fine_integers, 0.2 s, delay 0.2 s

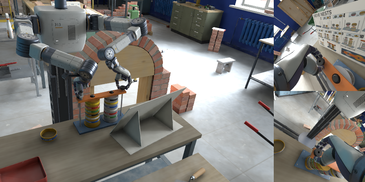R 540 -59 219, 0 1 -100, -100 3 0, 28, tips 16 24 124, 24 68 125, 6 67 125, -11 43 56, -22 42 51. L 541 201 219, 1 0 -100, -34 -94 0, 28, tips 13 -24 124, 23 -68 126, 6 -67 125, -10 -43 56, -22 -42 51. Base. Camera 1555 -395 856, -72 50 -49, 52 85 10
53951,-5868,21932,-21794,22546,184,2835,1614,2436,12447,2390,6798,12537,604,6745,12545,-1053,4340,5552,-2218,4215,5085,54067,20085,21908,-30944,5411,-115,2837,1325,-2415,12405,2346,-6780,12550,595,-6725,12531,-1000,-4305,5592,-2180,-4185,5125,0,0,0

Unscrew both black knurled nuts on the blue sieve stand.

53942,-5977,21926,-21762,22593,2,4161,1505,1792,12452,2338,7395,12534,608,7480,12542,-1051,4161,6127,-2172,4053,5506,54040,20021,21958,-30945,5479,22,4148,1477,-1826,12408,2348,-7493,12547,596,-7523,12535,-998,-4076,6016,-2133,-3972,5595,4,0,-3
